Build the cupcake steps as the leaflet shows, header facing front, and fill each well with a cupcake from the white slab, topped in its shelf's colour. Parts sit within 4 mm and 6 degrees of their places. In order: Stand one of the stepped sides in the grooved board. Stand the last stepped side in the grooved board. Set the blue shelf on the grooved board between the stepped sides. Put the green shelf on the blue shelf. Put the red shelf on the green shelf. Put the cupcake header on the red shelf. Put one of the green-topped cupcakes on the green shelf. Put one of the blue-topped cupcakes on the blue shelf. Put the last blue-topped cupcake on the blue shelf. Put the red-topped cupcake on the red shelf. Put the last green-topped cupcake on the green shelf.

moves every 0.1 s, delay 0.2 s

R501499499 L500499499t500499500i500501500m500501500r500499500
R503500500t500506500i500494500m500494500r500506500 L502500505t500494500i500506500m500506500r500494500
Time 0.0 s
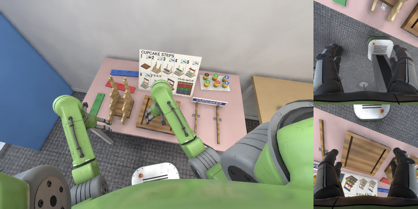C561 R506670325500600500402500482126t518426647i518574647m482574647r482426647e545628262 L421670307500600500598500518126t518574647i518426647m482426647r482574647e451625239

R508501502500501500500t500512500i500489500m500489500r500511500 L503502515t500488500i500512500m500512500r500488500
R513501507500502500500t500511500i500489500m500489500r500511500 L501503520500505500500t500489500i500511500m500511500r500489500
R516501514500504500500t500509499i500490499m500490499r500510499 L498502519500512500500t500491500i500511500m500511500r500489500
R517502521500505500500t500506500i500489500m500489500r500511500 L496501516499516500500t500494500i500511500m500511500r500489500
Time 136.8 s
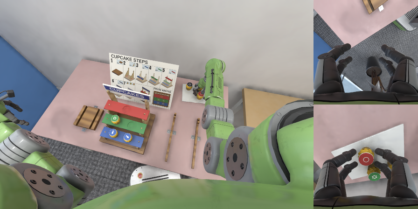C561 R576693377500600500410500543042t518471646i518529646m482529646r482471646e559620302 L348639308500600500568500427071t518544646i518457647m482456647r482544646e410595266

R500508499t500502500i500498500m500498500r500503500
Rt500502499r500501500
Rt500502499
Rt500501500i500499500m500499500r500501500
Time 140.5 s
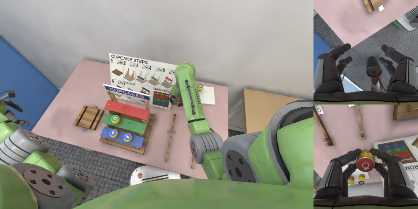C561 R528671348501600501407500537018t518483647i518517647m482518647r482481647e545620273 L348640308500600500568500427071t518544646i518457646m482456647r482544646e410596266

R468491459
R473489456499498501500r500502500
R476487454499498500500
R477486454499498500500m500499500
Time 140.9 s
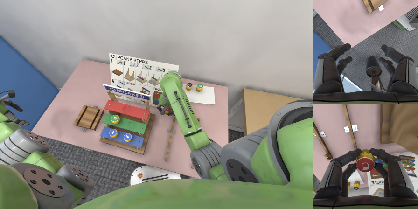C561 R512666328500600501406500535017t518483647i518516646m482517646r482482647e547618261 L348640308500600500568500427071t518544646i518457646m482456647r482544646e410596266

R477484455499498501500e510494484
R475482458499498501500e508499491
R468480467e499497503
R461478477498498500500t500501500e488494514
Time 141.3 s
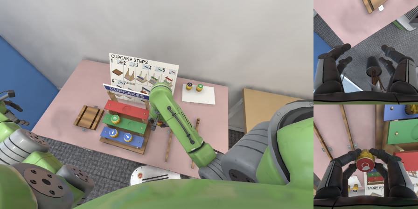C561 R501658310500600502405500532017t518483647i518516646m482517646r482482647e551615254 L348639308500600500568500427071t518544646i518457646m482456647r482544646e410595267

R457480493498498500500e475492522
R454483508499498501500
R455487519m500498500
R458490526499499501500t500501499
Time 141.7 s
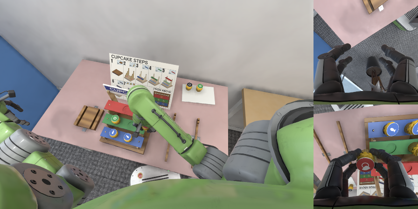C561 R482651309501600501404501529017t518483647i518516646m482517647r482482647e542612262 L348640308500600500568500427071t518544646i518457646m482456647r482544646e410596266

R460492532500498501500
R464495535
R472498532501499502500t500501500
R481501528
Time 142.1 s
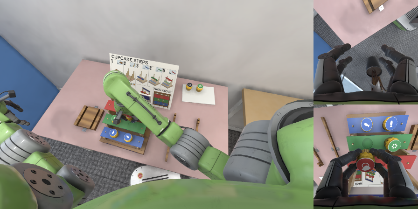C561 R465649323501600500404501528016t518484646i518516646m482516647r482482647e525608275 L348640308500600500568500427071t518544646i518457646m482456647r482544646e410596266

R493506521501499501500
R502508515
R504505508
hold
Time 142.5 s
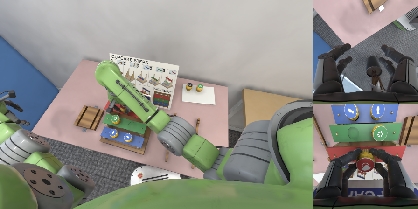C561 R462651330501600500404501527016t518484646i518516646m482516647r482482647e519608282 L348640308500600500568500427071t518544646i518457646m482456647r482544646e411596266

R501500499
hold
hold
hold
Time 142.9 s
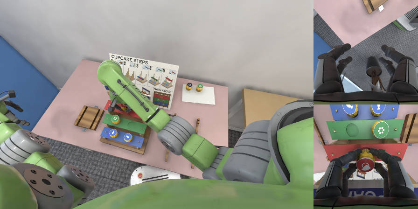C561 R462652331500600500404500527016t518484646i518516646m482516647r482482647e518608282 L348640308500600500568500427071t518544646i518457646m482456647r482544646e410596266

hold
R502504499500500501500
R503508499
R503508500
R502506500
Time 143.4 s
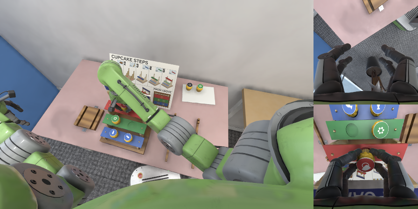C561 R462653331500600500404500527016t518484646i518516646m482516647r482482647e519609282 L348640308500600500568500427071t518544646i518457646m482456647r482544646e410596266

hold
hold
hold
Rt500499500m500500499r500500499
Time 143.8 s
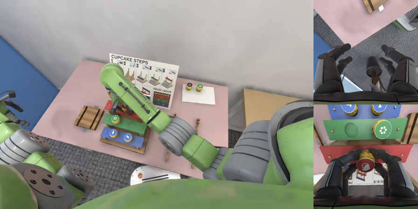C561 R462655331500600500404500527016t518484646i518516646m482516647r482482647e519610282 L348640308500600500568500427071t518544646i518457646m482456647r482544646e410596266

Rt500496500i500504501m500504500r500497500
Rt500491500i500509500m500509500r500493500
Rt500491500i500510500m500510500r500492500
Ri500507500m500507500
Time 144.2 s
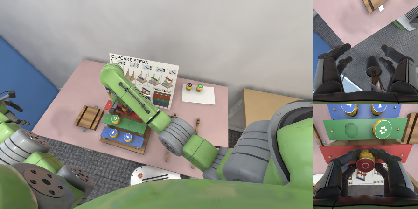C561 R462656331500600500404500527024t518480647i518520647m482520647r482480647e519610282 L348640308500600500568500427071t518544646i518457646m482456647r482544646e410596266

hold
hold
hold
R501494499t500497500i500503500m500503500r500497500
R501485499
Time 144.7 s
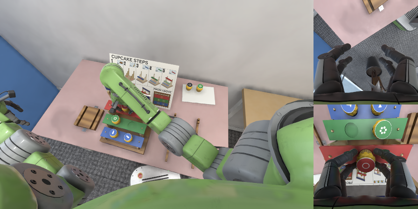C561 R462656331500600500404500527036t518474647i518526646m482526647r482474647e519610282 L348640308500600500568500427071t518544646i518457646m482456647r482544646e410596266

R501477498i500503500r500497500
R502473498
R508474495
R518478490
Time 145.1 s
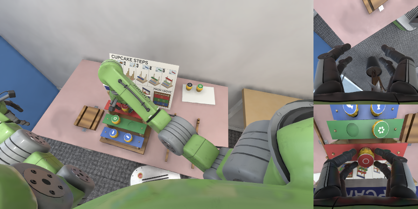C561 R462648331499600500404499527042t518471647i518529647m482529647r482471647e519605282 L348640308500600500568500427071t518544646i518457646m482456647r482544646e410596266

R530488484
R541501479
R546511476
R547518477
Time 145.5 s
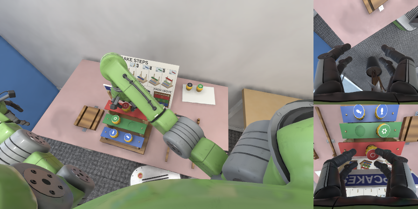C561 R471641326499600501404499527043t518471647i518530647m482529647r482470647e529604275 L348640308501600500568500427071t518544646i518457647m482456647r482544646e410596266

R547522480
R546525483
R545527489
R544529497
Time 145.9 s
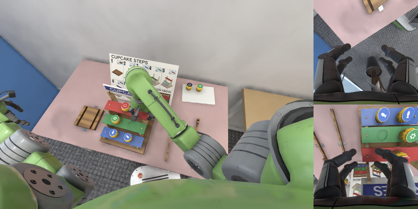C561 R493650317499600501404498527043t518471647i518530647m482529647r482470647e544611262 L348640308500600500568500427071t518544646i518457646m482456647r482544646e410596266

R539527511
R531522526
R524515539
R520510547500501499500
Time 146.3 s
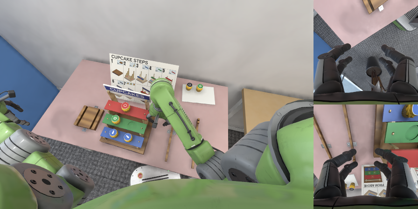C561 R510662322499600500404499527043t518471647i518530647m482529647r482470647e548618258 L348640309500600500568500427071t518544646i518457646m482456647r482544646e409596267

R521506548501505499500
R527503545502509499500
R536502538503512499500
R544503529503513499500
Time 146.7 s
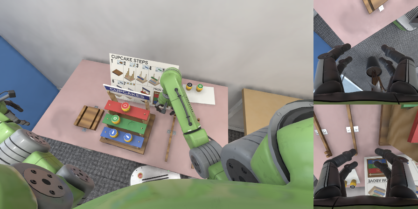C561 R518665340500600499405500531043t518471647i518530647m482529647r482470647e544619271 L348640308500600500568500427071t518544646i518457646m482456647r482544646e410596266

R549505521502514499500
R552506515502515499500
R552507513503515499500
R551509513503515498500
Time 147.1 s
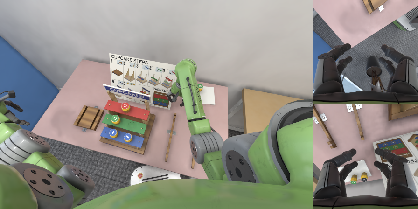C561 R537667352501600501413500550043t518471647i518530647m482529647r482470647e547620277 L348640308500600500568500427071t518544646i518457646m482456647r482544646e410596266

R550510516502516498500
R548512521502516498500
R544513528502516498500
R537514535502515498500
